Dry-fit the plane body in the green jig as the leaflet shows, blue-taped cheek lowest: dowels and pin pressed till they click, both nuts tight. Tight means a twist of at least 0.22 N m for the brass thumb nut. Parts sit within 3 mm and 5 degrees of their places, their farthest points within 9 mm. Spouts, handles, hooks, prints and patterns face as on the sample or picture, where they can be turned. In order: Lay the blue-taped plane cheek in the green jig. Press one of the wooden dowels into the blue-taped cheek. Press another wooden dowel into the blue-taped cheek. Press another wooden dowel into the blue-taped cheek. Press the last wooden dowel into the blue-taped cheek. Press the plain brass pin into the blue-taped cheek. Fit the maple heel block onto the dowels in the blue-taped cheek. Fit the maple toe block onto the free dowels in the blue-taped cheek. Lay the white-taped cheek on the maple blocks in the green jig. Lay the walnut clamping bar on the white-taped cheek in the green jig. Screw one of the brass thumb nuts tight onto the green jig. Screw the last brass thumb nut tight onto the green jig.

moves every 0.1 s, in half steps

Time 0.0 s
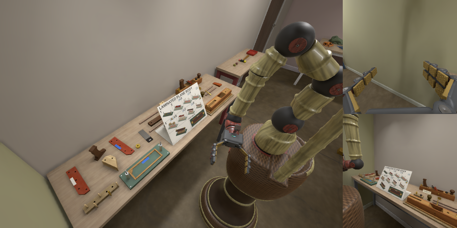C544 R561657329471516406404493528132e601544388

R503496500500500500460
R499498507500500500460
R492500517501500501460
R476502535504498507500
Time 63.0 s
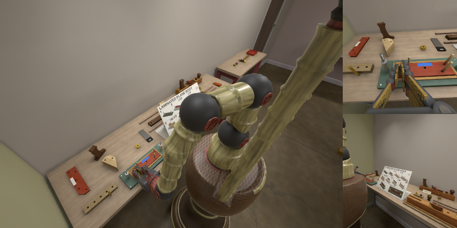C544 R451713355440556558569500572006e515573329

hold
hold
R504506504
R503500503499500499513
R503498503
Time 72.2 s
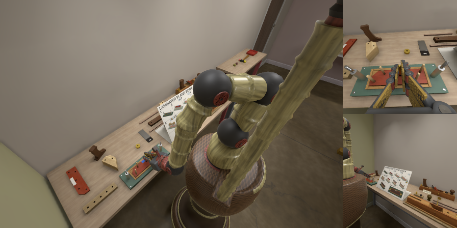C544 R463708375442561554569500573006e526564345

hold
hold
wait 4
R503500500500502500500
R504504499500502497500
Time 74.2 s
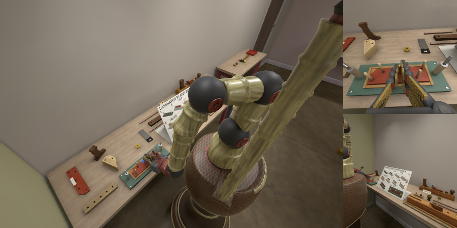C544 R463712374443560556569500572006e522568343

R504510501
R503504503496500496513
R503502503
R504502501
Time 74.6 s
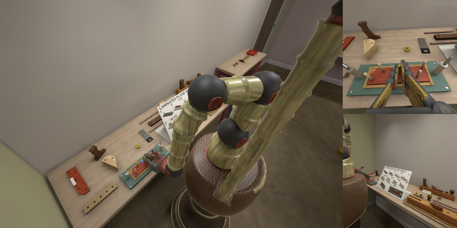C544 R463712374444562555570499572006e522567343

hold
hold
hold
hold
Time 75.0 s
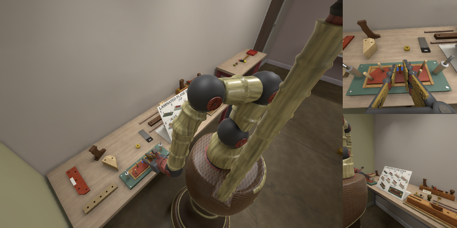C544 R463713374444562555569499572019e522567344

hold
hold
R501490501
R501480501
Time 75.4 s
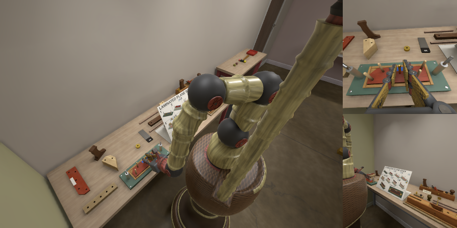C544 R463712374444562555569500572019e523567344

R503464500
R503448500
R496428501496504501500
R482416504489510506540
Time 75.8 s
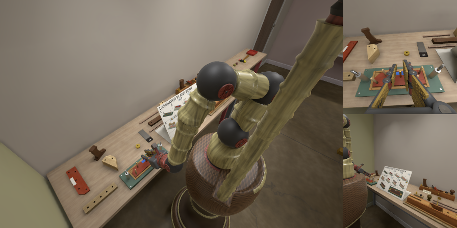C544 R462701374444563554571502571019e528559346

R462420504472524511540
R449434506458538517540
R439448504446552520540
R439460504443558520540
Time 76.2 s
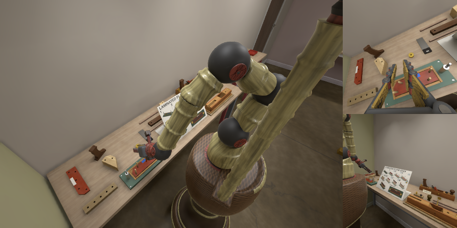C544 R453690375450571549584525549021e535548351

R439466504443562520540
R442470504446562517540
R442472504448564516534
R441474506451566513500
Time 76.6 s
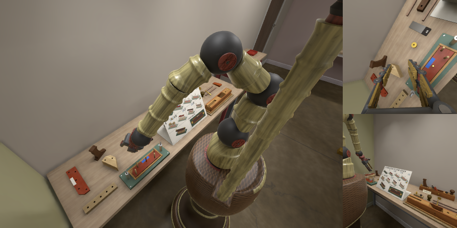C544 R440684375461583539589545494052e530542354

R439478504453570510500
R439482504455570509500
R439488504456572507500
R442492504459574504500
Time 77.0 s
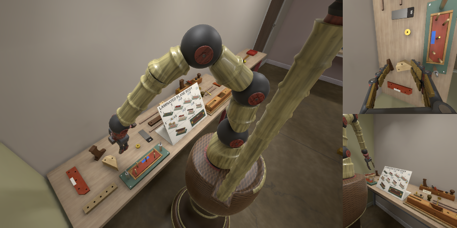C544 R425681376474593526565537433068e517539357

R441500503462576501500
R441508503465576499500
R445522502466578497500
R451534502469578494500
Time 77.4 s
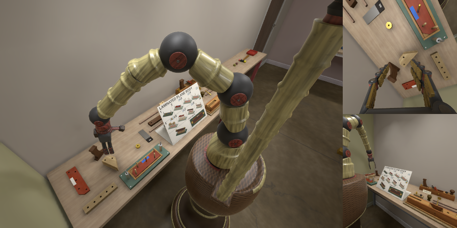C544 R412684376487598513518516403068e502545361

R460550503473580493500
R467560501476578490500
R480572500482564490500
R487574501487546493500
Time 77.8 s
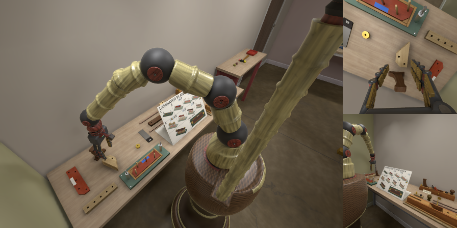C544 R405698376499600502469502405068e487558366

R496564501493526496500
R500548500497512500500
R503528500
R504512499
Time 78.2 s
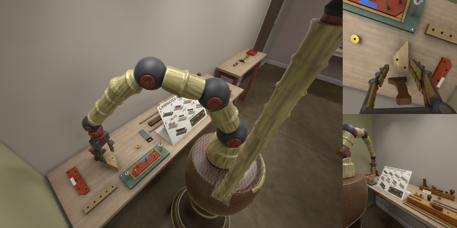C544 R405708376501600500460500408069e481565368

hold
R504498501
hold
hold
R503500500
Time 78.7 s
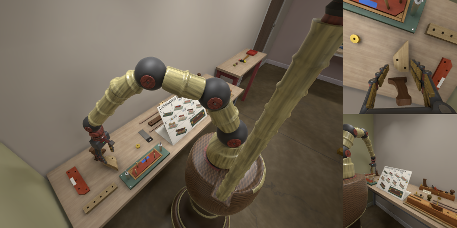C544 R405708376500600500461500408068e481565368

R503506497
R501516496499500501500
R503524494
R503532497
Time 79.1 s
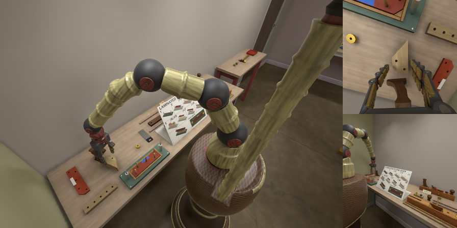C544 R405712375500600500460500408068e480568368

R504534499
R503532500
R503528500
R503518500
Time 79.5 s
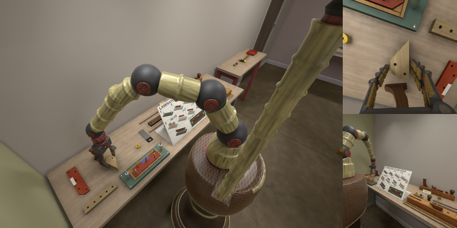C544 R405718375500600500460500408069e477572368

R503508500
R503500500
hold
R503496500500500500476
R501496501
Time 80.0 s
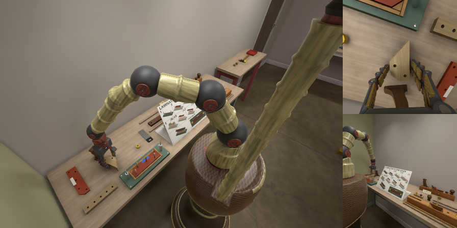C544 R405721375500600500460500408068e477573368

hold
hold
hold
hold
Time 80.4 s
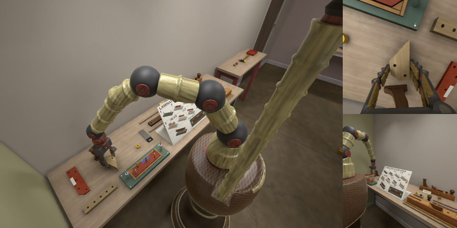C544 R405721375500600500460500408059e477573368

hold
hold
hold
hold
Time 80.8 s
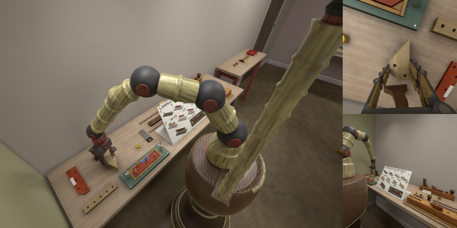C544 R405721375500600500460500408053e477573368

hold
hold
R503488500
R504474501
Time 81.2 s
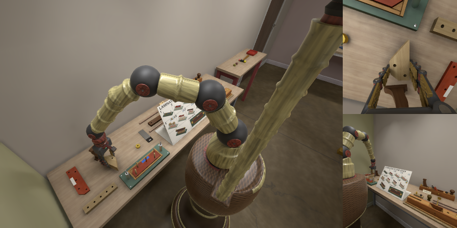C544 R405720375500600500460500408053e477573368

R506446500500496500500
R508424500500488500500
R513402496500474500500
R521392496500460500500
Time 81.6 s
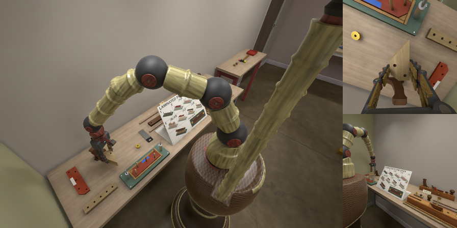C544 R406704375499600500473500404053e483564367

R535388490500448500500
R551394486501440499500
R571410477501436499500
R590430472500436497500
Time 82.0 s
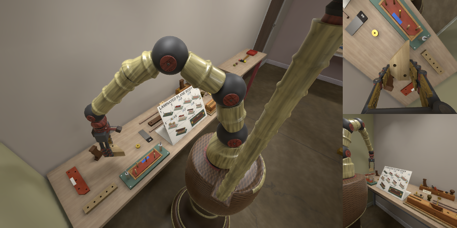C544 R417685371499600500515500401053e497549364

R605454466500436497500
R610476466500436497500
R609504467500436497500
R602530469500440497500
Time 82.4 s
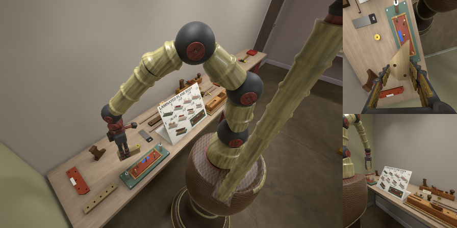C544 R436681365499600500552500414053e513539361

R583556473500452497500
R562568480499466499500
R540564489499482499500
R518550496500492500500
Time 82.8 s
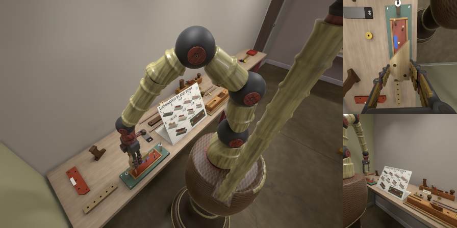C544 R449694361500600499572499431053e513541360

R508530500500498500500
R506512500
R504500501
hold
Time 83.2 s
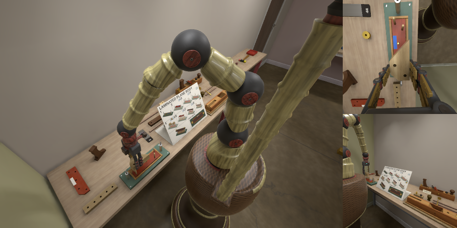C544 R450698361500600499573499431053e511543360

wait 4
R503496500
hold
hold
hold
R503498497
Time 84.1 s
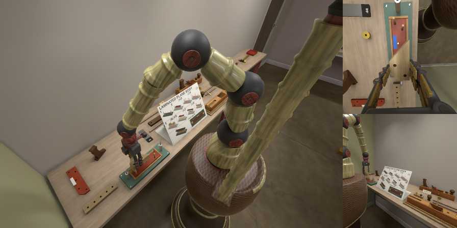C544 R450699361500600499573499431053e511543360

R501502496501498499500
R501506496
R501508499
R503508500
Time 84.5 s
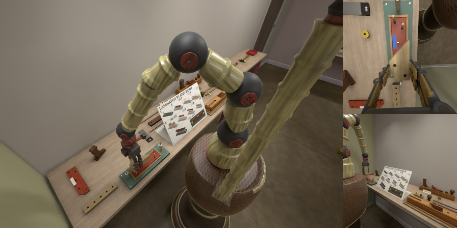C544 R450701360501600500573499432053e509544359

R503506500
R503508500
R503510500
R503508500
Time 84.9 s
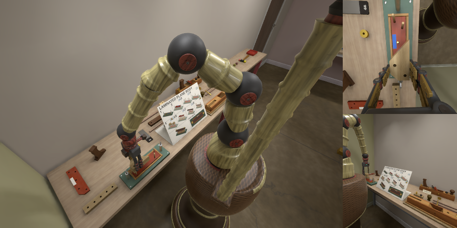C544 R450702360501600500573499432053e508545359

hold
hold
R504508501
R504514501
